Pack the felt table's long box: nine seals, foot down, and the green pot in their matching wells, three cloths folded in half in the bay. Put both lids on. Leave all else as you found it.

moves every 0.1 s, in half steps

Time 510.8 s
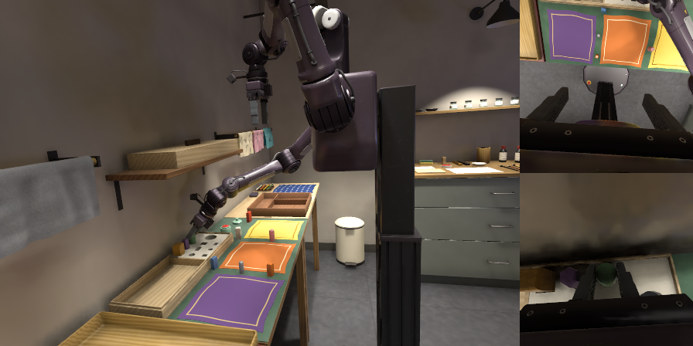C510 R417613551438576517527500596029e529543577 L500499501500600500527500596110e518423422

hold
hold
R502498500500500500512
hold
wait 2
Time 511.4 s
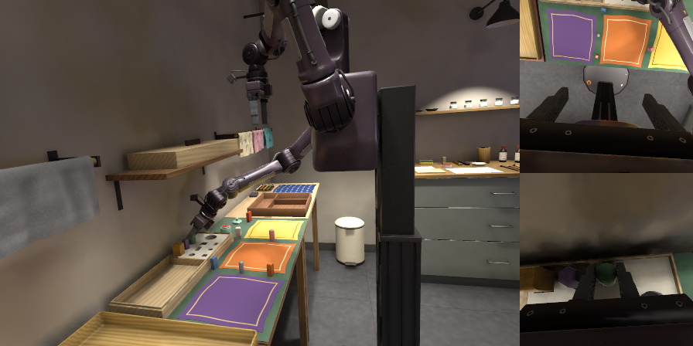C510 R417613551438576517526500596034e529543577 L500499501500600500527500596110e518423422

hold
R502498498
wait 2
R502486498
R504470498
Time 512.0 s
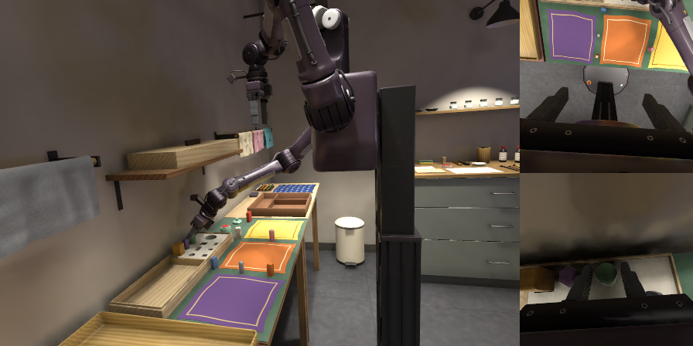C510 R417612551438576517526500596041e529543577 L500499501500600500527500596110e518423422

R512452505
R521442512
R540460536500502500500
R560484561500504500500
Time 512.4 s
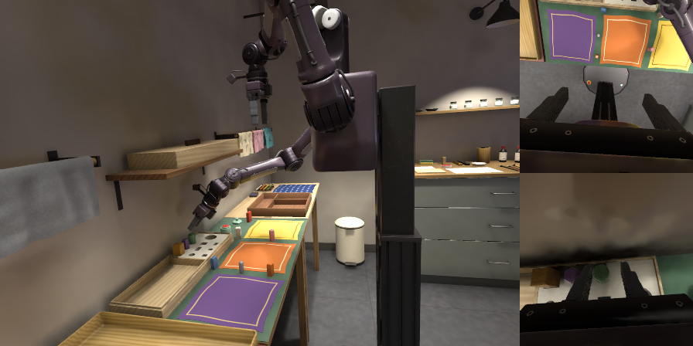C510 R421602555438576517527500596041e534542584 L500499501500600500527500596110e518423421

R571498572500506500500
R571500574500506500500
R569502574500506500500
R564500575500506500500
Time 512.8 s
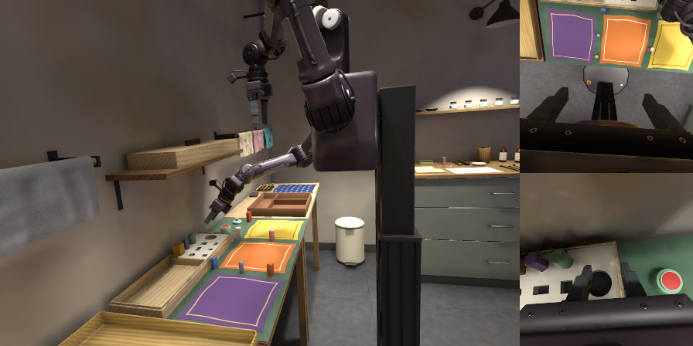C510 R436602571438576520531500595041e549539597 L501499501500600500527500596110e518423422

R562502577500504498500
R560504579500504498500
R556504580500504500500
R553506584500504500500
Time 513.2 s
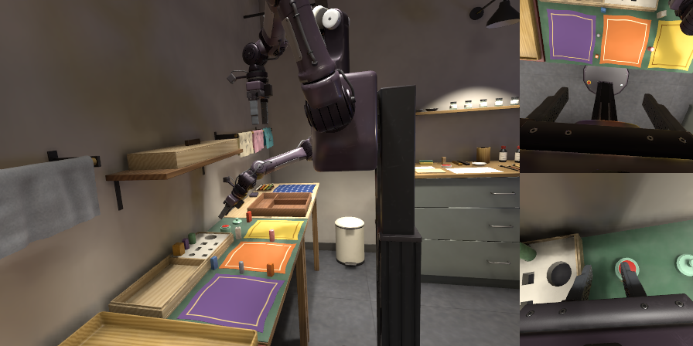C510 R449603589440577522534500594041e562533606 L501499501500600500527500596110e518423422

R551506586500506500500
R549504584
R549506584502504500500
R549506584502504500500
